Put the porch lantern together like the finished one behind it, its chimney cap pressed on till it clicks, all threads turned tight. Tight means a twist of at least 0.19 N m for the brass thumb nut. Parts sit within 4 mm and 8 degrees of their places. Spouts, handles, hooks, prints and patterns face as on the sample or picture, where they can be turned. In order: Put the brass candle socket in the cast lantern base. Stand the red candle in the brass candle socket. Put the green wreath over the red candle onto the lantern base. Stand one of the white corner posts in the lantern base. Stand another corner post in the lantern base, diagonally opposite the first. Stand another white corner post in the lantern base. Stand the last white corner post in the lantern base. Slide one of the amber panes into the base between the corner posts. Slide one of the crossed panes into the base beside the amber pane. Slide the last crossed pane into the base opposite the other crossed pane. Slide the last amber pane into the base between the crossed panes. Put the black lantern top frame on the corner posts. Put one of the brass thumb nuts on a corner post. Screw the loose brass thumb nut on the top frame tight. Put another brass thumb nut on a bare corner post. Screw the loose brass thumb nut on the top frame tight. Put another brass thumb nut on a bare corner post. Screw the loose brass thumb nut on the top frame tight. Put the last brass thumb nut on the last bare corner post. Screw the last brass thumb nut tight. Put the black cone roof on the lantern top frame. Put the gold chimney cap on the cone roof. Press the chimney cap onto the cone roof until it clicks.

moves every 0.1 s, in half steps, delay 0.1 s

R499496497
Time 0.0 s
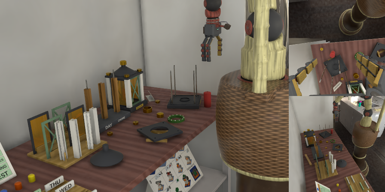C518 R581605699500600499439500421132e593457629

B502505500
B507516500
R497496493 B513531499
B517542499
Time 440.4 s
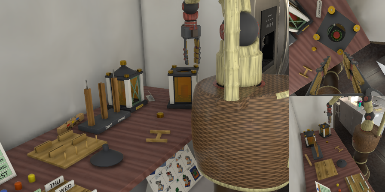C518 R553607707500600500592500539046e566469627

R431516416500476500500
R434520416497476501500
R436520417497478501500
R436522417499478502500
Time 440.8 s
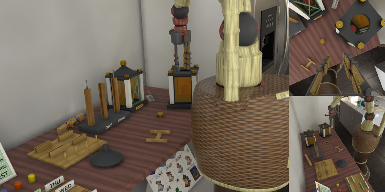C518 R538611689501600500584499554046e559466618

R437522415499478502500
R437522415499476502500
R434520416499476502500
R434522416499478502500
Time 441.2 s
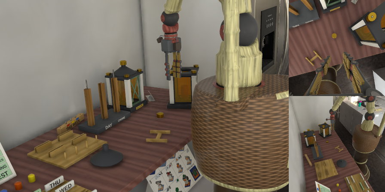C518 R524616671501600500573499568046e552465612

R435522418499478502500
R435522418499478502500
R436522417499478502500e452506481
R436522417499476502500
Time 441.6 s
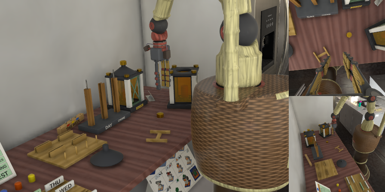C518 R510622654501600500561499579046e544465605

R436524417499476502500
R436524417499478502500
R435522418499478502500
R435522418499478502500
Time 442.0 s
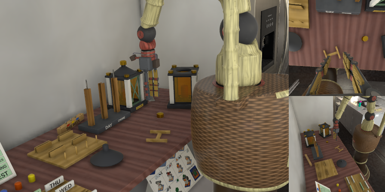C518 R496627636501600500546499589046e533467599

R435522418499478502500
R435522418499476502500
R435524418498476503500
R435524418498478503500
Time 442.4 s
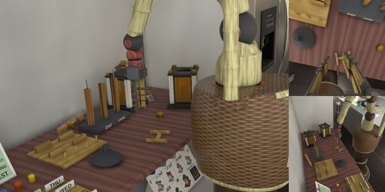C518 R482633618502600501530499595046e523470592

R436522420499478502500
R436520420499478502500
R434522420496478502500
R435522421496478502500
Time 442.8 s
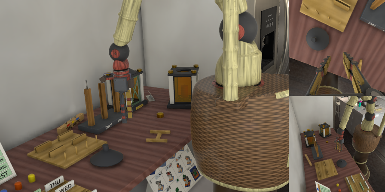C518 R468638600501600501513499599046e512475582

R435522421499476502500
R440522425499478502500
R447524432499482502500
R463528455499488502500
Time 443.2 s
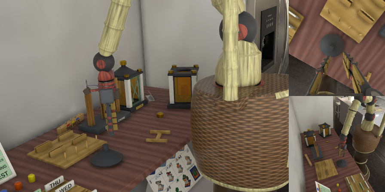C518 R454644583501600501496499600046e502482573

R482526478498494503500
R495514494
R500502500499500502500
hold
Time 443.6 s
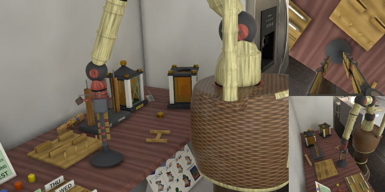C518 R448650576501600500490500600046e497487569

hold
R503496499
hold
R505496503
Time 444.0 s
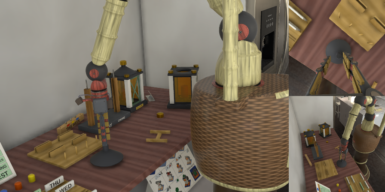C518 R448650576501600500490500600046e497487569

hold
R505496503
hold
hold
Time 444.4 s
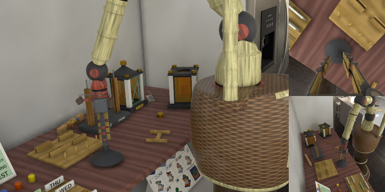C518 R449650577501600500490500600046e497487570

hold
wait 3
R501506506
R499518512
R502528511
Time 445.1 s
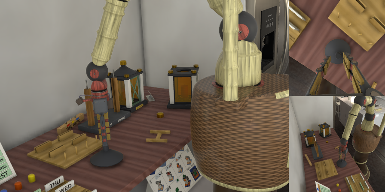C518 R448651577501600500490500600046e497488570

R503530507
R502526501
R503520499
R503508499
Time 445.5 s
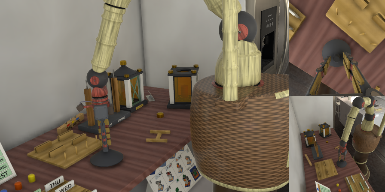C518 R448658578501600500490500600046e494493571

hold
hold
hold
R502496501500500500464
hold
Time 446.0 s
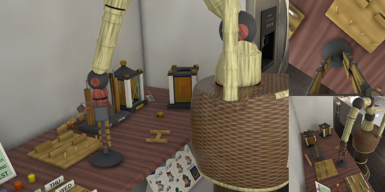C518 R448659578501600500490500600046e493494571

hold
hold
hold
hold
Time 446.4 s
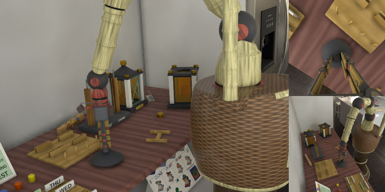C518 R448659579501600500490500600029e493494571

hold
hold
hold
hold
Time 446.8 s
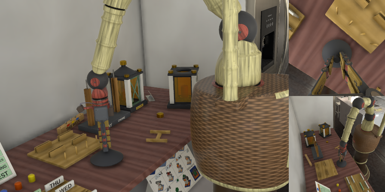C518 R448659579501600500490500600023e493494571

R504494501
R504478501
R505458503
R511434515
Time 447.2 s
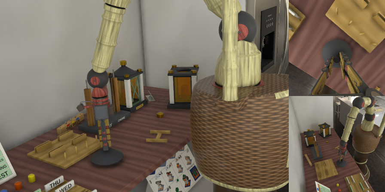C518 R448656579501600500490500600023e494493571

R524422531
R541430557
R554450576
R560462585
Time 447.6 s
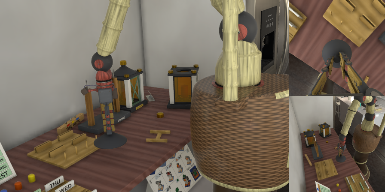C518 R454642588500600500490500600023e503481575

R559464587
R559464587
R560462585
R562462586
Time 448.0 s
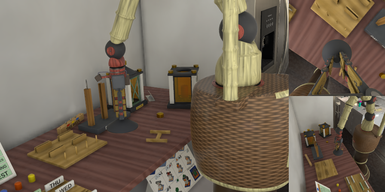C518 R466635607500600500490500600023e513475585

R562464586
R561464588
R561462588
R561462588
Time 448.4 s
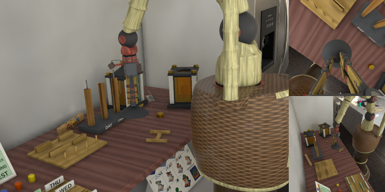C518 R479628625500600499490501600023e524469593

R561464588
R561464588
R558462589
R559462587
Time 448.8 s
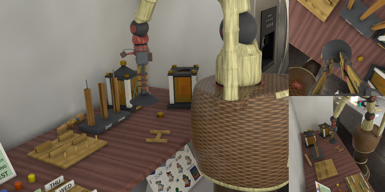C518 R491620644500600499490501600023e534465600

R561462588
R561462588
R559462587
R559464587
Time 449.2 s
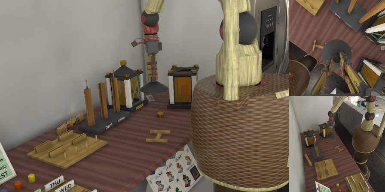C518 R504613663500600499490501600023e542463606

R559462587
R560464585
R559464587
R559464587
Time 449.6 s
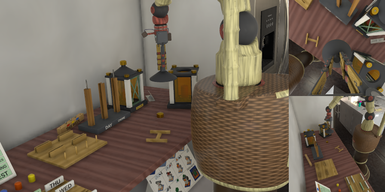C518 R516605682500600499490501600023e549463613

R557468586
R559480587
R561492588
R561496588
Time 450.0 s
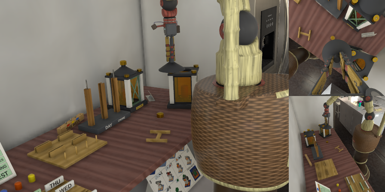C518 R529601702500600499490501600023e555466621

R559496587
R559498584
R556500580
R548502567
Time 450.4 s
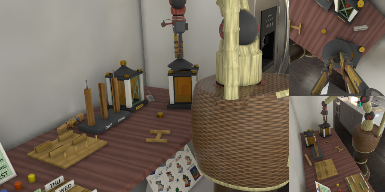C518 R542601721500600499490501600023e560473633

R538506551
R523506530
R510502514
R503498502
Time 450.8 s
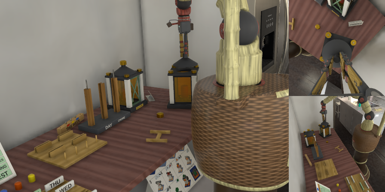C518 R549603732500600499490501600023e563480641

hold
hold
hold
hold
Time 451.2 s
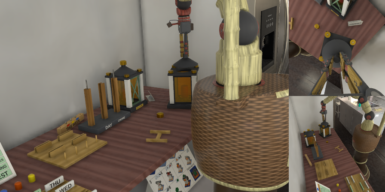C518 R549604732500600500490500600023e563481642

hold
R499494494
R497494493
hold
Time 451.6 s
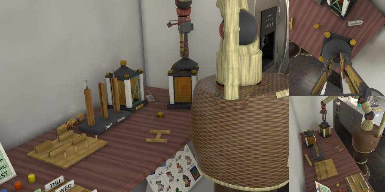C518 R549604732500600500490500600023e563481642

hold
hold
hold
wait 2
R493498495
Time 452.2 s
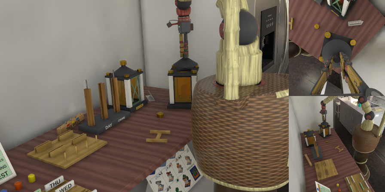C518 R549604732500600500490500600023e563481641

R489502495
R488506496
R489508498
R495508497
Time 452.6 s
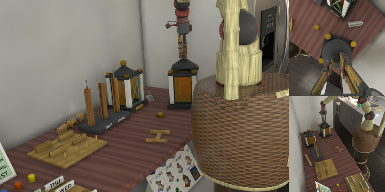C518 R547605732500600500490500600023e562481642

R499510494
R501508496
R501506496
R499504497
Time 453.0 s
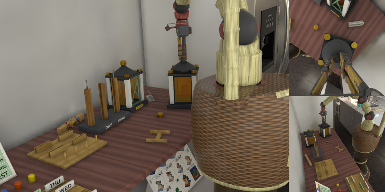C518 R546608732500600500490500600023e562483643

R499504497
R499506497
R501510496
R501506496
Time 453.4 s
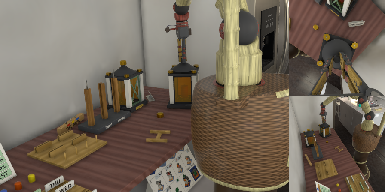C518 R546610732500600500490500600023e561484644

hold
hold
R501496496500500500528
hold
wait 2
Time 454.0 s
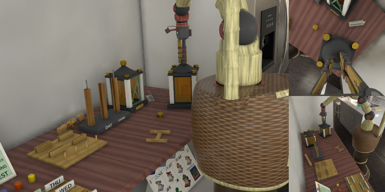C518 R546611732500600500490500600023e561485644

hold
hold
hold
hold
